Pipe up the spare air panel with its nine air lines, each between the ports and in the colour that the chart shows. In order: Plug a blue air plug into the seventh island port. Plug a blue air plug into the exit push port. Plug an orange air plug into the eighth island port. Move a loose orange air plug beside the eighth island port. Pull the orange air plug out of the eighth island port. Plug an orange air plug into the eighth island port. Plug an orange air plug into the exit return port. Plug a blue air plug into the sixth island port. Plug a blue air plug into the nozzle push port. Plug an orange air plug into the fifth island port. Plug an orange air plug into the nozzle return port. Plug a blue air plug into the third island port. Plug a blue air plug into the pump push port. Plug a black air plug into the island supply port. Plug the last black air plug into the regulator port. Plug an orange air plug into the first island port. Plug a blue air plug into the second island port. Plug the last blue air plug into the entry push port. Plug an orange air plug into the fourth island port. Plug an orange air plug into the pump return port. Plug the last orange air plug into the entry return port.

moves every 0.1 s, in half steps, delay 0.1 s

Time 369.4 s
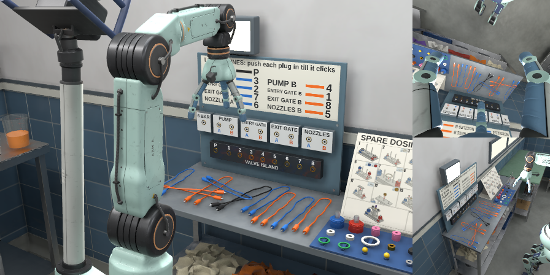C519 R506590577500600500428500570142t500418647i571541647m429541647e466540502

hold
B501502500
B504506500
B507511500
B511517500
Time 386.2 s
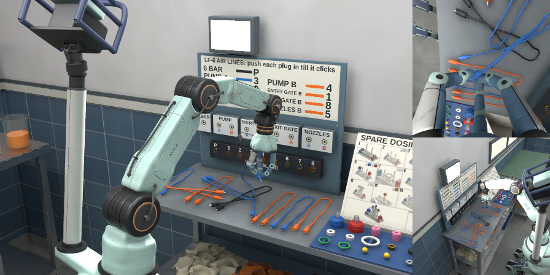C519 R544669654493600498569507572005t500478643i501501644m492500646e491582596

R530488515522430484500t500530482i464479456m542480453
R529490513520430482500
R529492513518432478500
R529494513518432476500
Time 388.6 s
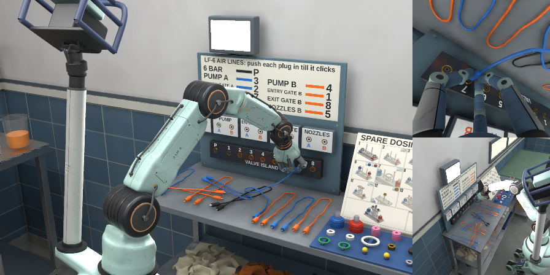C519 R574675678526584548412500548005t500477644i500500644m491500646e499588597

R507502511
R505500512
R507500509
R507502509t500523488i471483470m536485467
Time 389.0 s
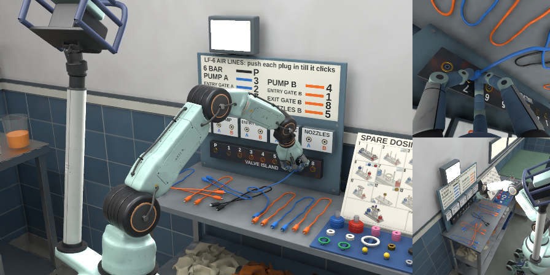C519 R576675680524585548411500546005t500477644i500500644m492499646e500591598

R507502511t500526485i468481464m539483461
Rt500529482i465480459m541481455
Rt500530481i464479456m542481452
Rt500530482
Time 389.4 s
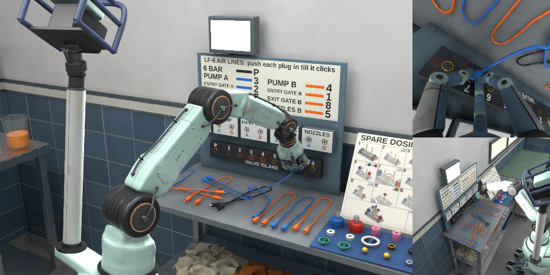C519 R577675681525585547411500547004t500478643i500501644m492500646e500592599

hold
hold
R505500506502496500500
R507500505502494498500m542480453
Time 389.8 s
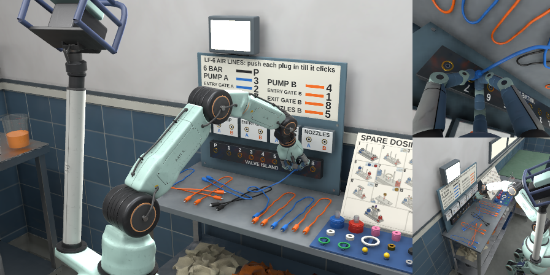C519 R577675681524584548411500546004t500479643i500501644m492500646e501592599

R509502507t500528483
R509502509
R509502511
R509502513
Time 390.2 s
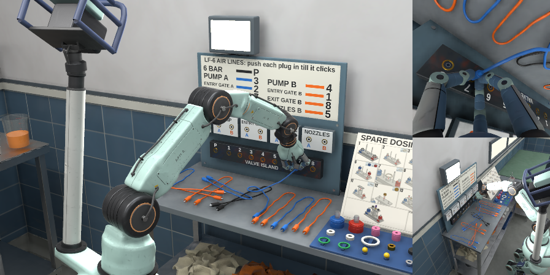C519 R577675681524584548410500544004t500479642i500501644m492500646e501592599

R509502513
R512502515
hold
hold
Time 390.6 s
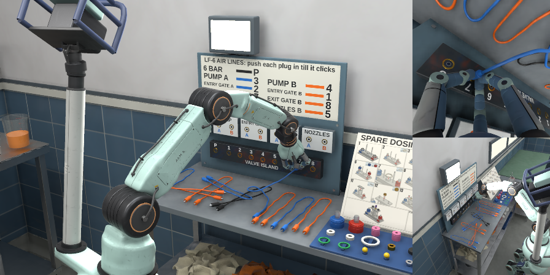C519 R577675682524584549410500544001t500482641i502501644m493500646e501593599

R504504504t500525486
R502504500
R500502498500500502500i463478455
R500502496m541480452
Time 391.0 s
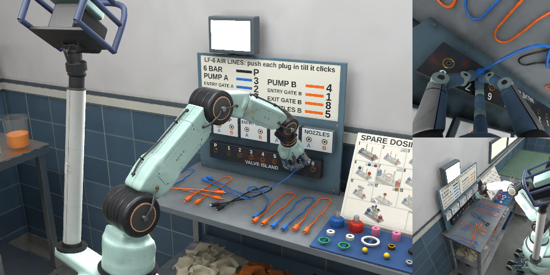C519 R577675682524584549410500544001t500482641i501501644m493500646e501592599

Rt500522487i466480461m539482458
Rt500518490i469481467m537484464
Rt500515493i472483473m534486470
Rt500511496i476485479m530488476
R500504496t500494500i494496495m507498496
Rt500485500i504502501m501500500
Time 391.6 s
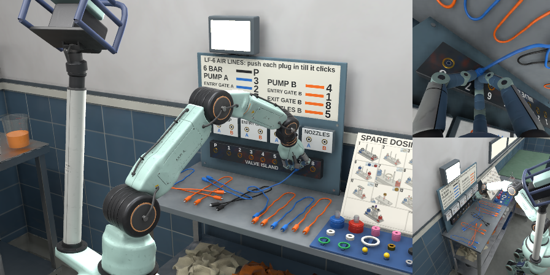C519 R577674682523584549410500543002t500482642i501501645m492499646e501592599

Rt500482498
Rt500486498m504501499
Rt500501500i504501501
Rt500509501i505500501m503499499
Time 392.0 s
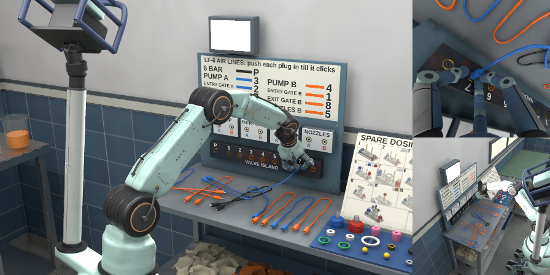C519 R577675681523584549410499544018t500464640i504504645m491500647e501592598

Ri505499501
Rt500506501i505498501m503497498
Rt500503500i503496500m504496497
Ri500495499m504495496
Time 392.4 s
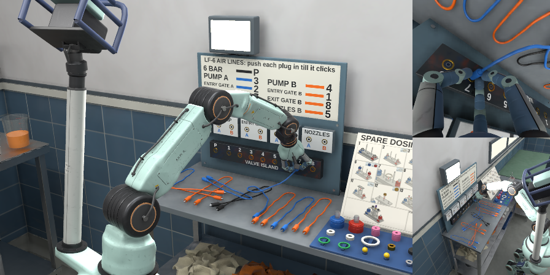C519 R577675681523584549410499544012t500474642i508504646m492500647e501592599

Ri497495499m505495496
Ri494496498
Ri492497498
Rt500498500i497502499m499501501
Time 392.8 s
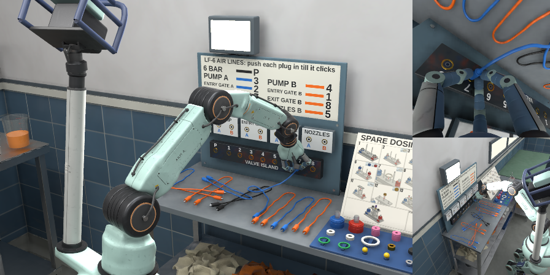C519 R577675681523584549410499544010t500475642i507502646m493499646e501592599

Rt500496500i497503498
Ri499501499
Rt500498501i500500499m501501500
Rt500500501i500499500m502500500
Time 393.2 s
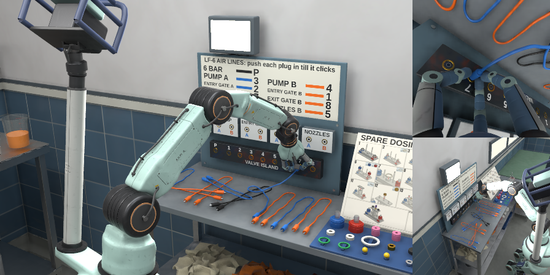C519 R577675681523584549410499544012t500472643i506504646m493500647e501592598

hold
Rt500501500m503498499
Rm503498498
Rm503497497
Rm503497497
Rm503497497
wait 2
R495486490m503498498
R488472479500502502500m502498499
R478464462497516510500t500498501m501501500
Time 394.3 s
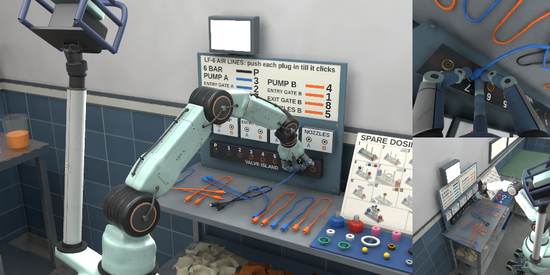C519 R577674681523584549410499544012t500472643i506504646m493499645e500591598

R471468453494532523500t500495502m500504501
R471474455493546531500t500494503m500505501
R476482458492554535500t500495503
R476488464490562537500t500497502m500503501
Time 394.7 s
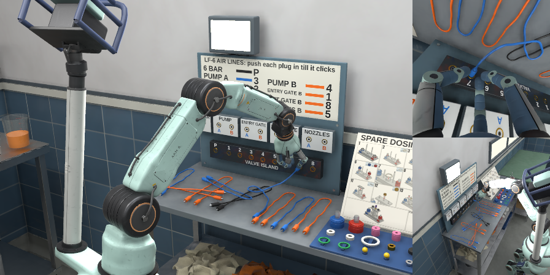C519 R571667671521588542422489562015t500468644i506504646m493501646e496584593

R477492468488564535500
R477498470487564533500
R477502472485566530500t500499500
R479506472483570528500
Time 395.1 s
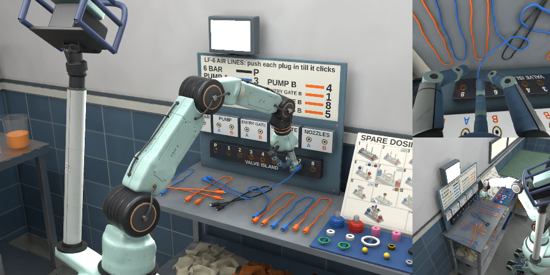C519 R565666663511596525469480593018t500465646i506504646m492503647e495583594

R479508474482572524500
R477510474480572522500
R477510474480570518500
R477514474477572514500
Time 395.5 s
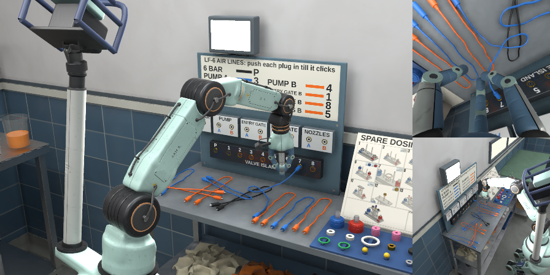C519 R561667657504599510517490598018t500464646i506504646m492503647e496585596

R477516474475572513500
R477514474475572509500
R477514472472572505500
R473516471470572501500
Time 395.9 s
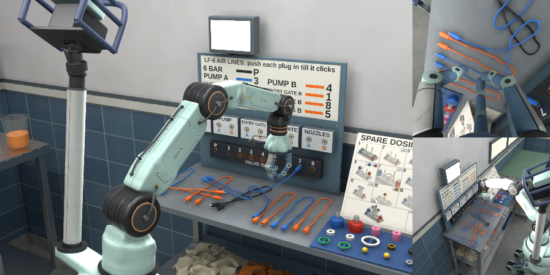C519 R555670651495600492565509575018t500464646i506504646m492503647e497589599

R473518471470572499500
R471518471468572497500
R471518471467568493500
R469520469465566490500
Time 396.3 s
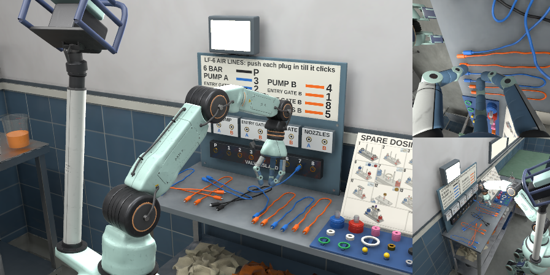C519 R548674643485595473596521520018t500464646i506504646m492503647e499593602

R466524467465566488500
R464528465462564484500
R464534467462560482500
R471548477468550483500
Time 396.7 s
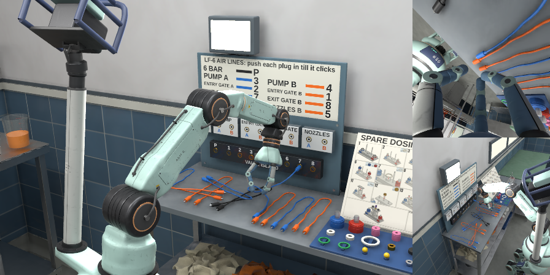C519 R542679636478588459596512474018t500464646i506504646m492503647e499595604

R482560486474538487500
R493552493485522491500
R498536498
R498516500
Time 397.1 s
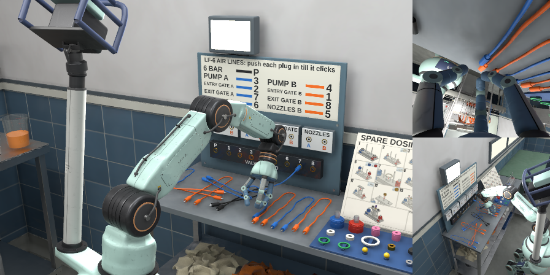C519 R537690633473582449585495447018t500464646i506504646m492503647e501601608

R500506500
hold
hold
R502512500500504500500
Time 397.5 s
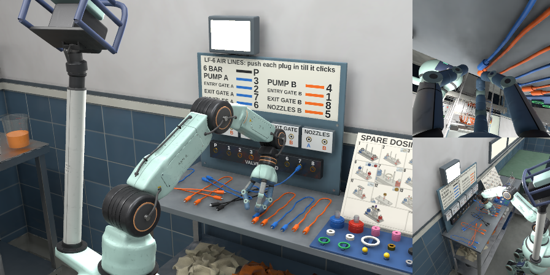C519 R537692633473582449584495447018t500464646i506504646m492503647e501602608

R506524497500506500500
R506522497500504500500
R502512498
R504506496
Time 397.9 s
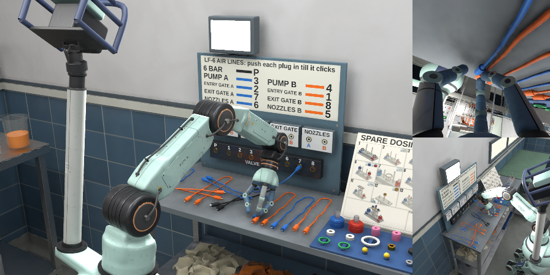C519 R538696632471582450583495444018t500464646i506504646m492503647e503605609

R509502493
R511502493
R511502493
R508502495
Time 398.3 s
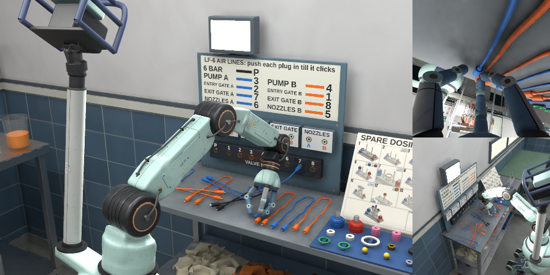C519 R540696631472582450583495444018t500464646i506504646m492503647e504605608

hold
R496504502
R490506505
R490508505
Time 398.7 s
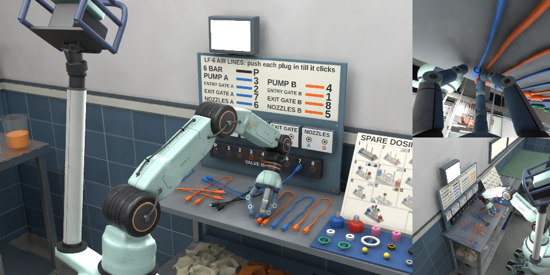C519 R541697631472582450583495444018t500464646i505504646m492503647e504606608

R494510505
R496514502m504501498
R498518500m506502498
R498518498m508503498
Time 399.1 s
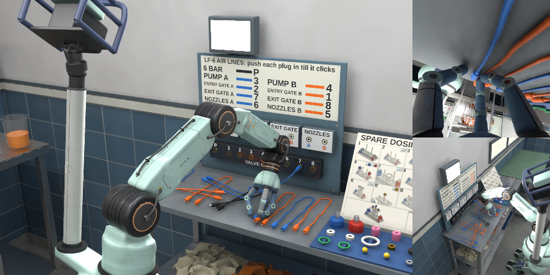C519 R540698632472582450583494444018t500464646i503505645m491503647e504606609

Rt500501501i503498501m510504498
Rm512504497
Rt500502501m510503498
Rm504501499
